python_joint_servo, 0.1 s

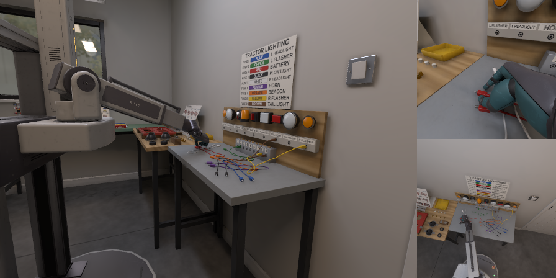R joints -34 71 118 47 -24 -9, 591 490 802, -12 61 -78, 94 32 10, 3, tips 15 33 122, 15 65 123, 7 36 86, -9 31 78, -19 33 70. Torso joints 634. Base. Camera 334 -853 1074, 23 96 -17, 97 -23 2
arm.servo_j([-0.601, 1.238, 0.118, 0.820, -0.421, -0.150])
arm.gripper.move(0.003)
arm.move_thumb(0.015, 0.033, 0.122)
arm.move_index(0.015, 0.065, 0.123)
arm.move_middle(0.007, 0.036, 0.086)
arm.move_ring(-0.009, 0.031, 0.078)
arm.move_little(-0.019, 0.033, 0.070)
torso.move(0.634)
base.move(0.000, 0.000, 0.000)

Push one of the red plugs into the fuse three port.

arm.servo_j([-0.603, 1.225, 0.122, 0.835, -0.411, -0.169])
arm.gripper.move(0.000)
arm.move_thumb(0.015, 0.038, 0.122)
arm.move_index(0.016, 0.060, 0.122)
arm.move_middle(0.006, 0.037, 0.086)
arm.move_ring(-0.009, 0.031, 0.077)
arm.move_little(-0.018, 0.033, 0.071)
